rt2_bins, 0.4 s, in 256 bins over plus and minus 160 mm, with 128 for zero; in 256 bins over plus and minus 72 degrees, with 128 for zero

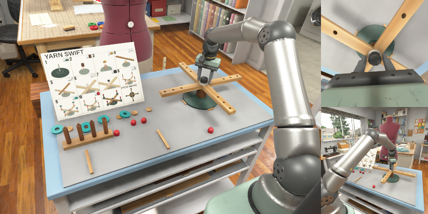R 659 -139 130, 0 0 -100, 79 61 0, 47. Base. Camera -119 496 714, 70 -36 -62, -42 -91 5

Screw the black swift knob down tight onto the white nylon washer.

0 128 128 128 128 128 219 146 128 128 128
